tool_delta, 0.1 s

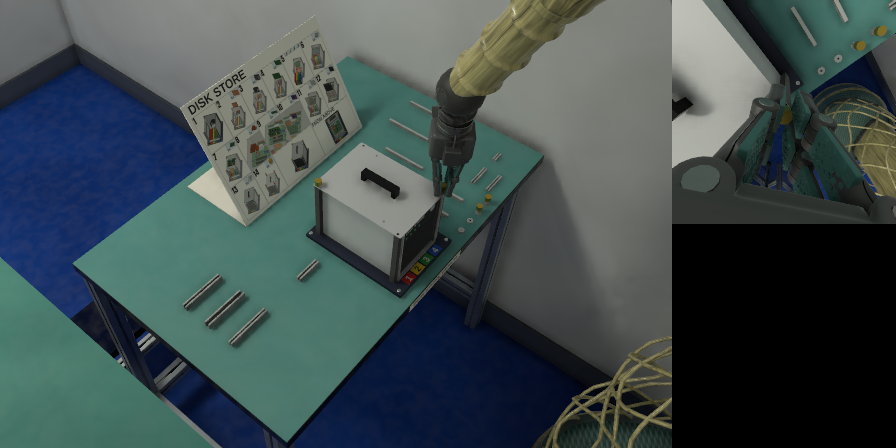R 215 1000 937, -1 100 0, 100 1 -6, 10. Base. Camera 1187, 0 77 64, 100 0 0

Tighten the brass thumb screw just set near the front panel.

R499500499500500487515 B500500500
